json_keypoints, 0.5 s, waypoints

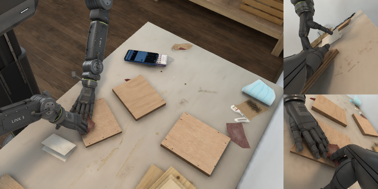R 362 -50 33, -17 -7 -98, 69 70 -17, 81, tips 13 -11 103, 17 81 106, 3 89 105, -11 91 102, -24 88 86. L 318 49 -29, 12 -38 -92, -49 78 -39, 25, tips 47 -87 63, 22 -120 81, 4 -128 85, -15 -122 82, -34 -104 70. Camera 865 -380 978, -32 52 -79, 81 58 5
{"right": {"points": [382.3, -40.8, 151.4, 327.3, -85.2, 42.1, 396.5, -14.4, 24.8], "thumb": [13.0, -11.0, 102.8], "index": [17.1, 80.8, 106.1], "middle": [3.2, 89.1, 105.3], "ring": [-10.8, 90.5, 102.2], "little": [-23.7, 87.6, 85.9]}, "left": {"points": [302.6, 94.6, 81.0, 306.7, 66.2, -37.6, 328.5, 31.4, -20.1], "thumb": [46.9, -87.1, 62.6], "index": [22.0, -120.1, 81.5], "middle": [4.0, -128.5, 85.4], "ring": [-14.7, -121.8, 81.7], "little": [-33.6, -104.4, 70.3]}}

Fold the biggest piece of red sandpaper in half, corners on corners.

{"right": {"points": [383.6, -40.9, 153.4, 325.2, -87.8, 47.0, 394.1, -17.7, 25.8], "thumb": [12.9, -11.1, 102.7], "index": [17.0, 78.2, 106.6], "middle": [1.3, 90.5, 106.9], "ring": [-10.5, 89.7, 102.4], "little": [-23.2, 87.6, 85.2]}, "left": {"points": [304.4, 94.6, 78.1, 306.6, 67.3, -40.9, 328.8, 32.5, -24.2], "thumb": [46.6, -87.3, 62.7], "middle": [3.9, -128.8, 86.0], "ring": [-16.0, -110.4, 92.2], "little": [-33.6, -103.9, 70.5]}}
